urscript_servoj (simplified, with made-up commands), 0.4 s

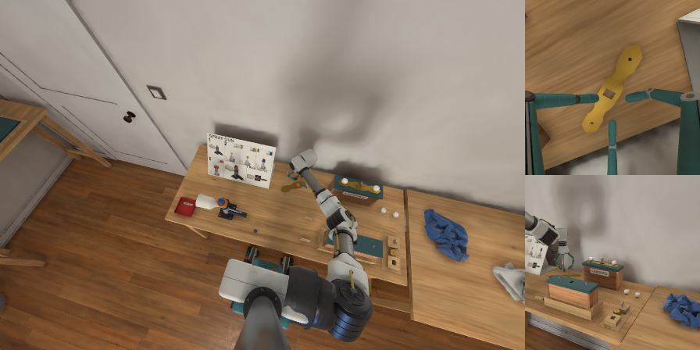R joints 49 11 -64 63 47 -83 9, 636 -61 39, 1 2 -100, 81 58 1, 52, tips 0 -33 178, 28 16 178, -28 16 178. Torso joints 521. Base. Camera 38 12 1245, 43 12 -90, 27 -96 0
servoj([0.8495, 0.1927, -1.1129, 1.1042, 0.8246, -1.4573, 0.1560])
rq_move(179)
set_thumb([0.000, -0.033, 0.178])
set_index([0.028, 0.016, 0.178])
set_middle([-0.028, 0.016, 0.178])
set_torso([0.521])
set_base([0.000, 0.000, 0.0000])

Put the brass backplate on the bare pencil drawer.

servoj([0.8450, 0.1400, -1.1357, 0.9840, 0.8134, -1.3934, 0.1253])
rq_move(174)
set_thumb([0.000, -0.034, 0.178])
set_index([0.030, 0.017, 0.178])
set_middle([-0.030, 0.017, 0.177])
set_base([0.000, 0.000, 0.0002])
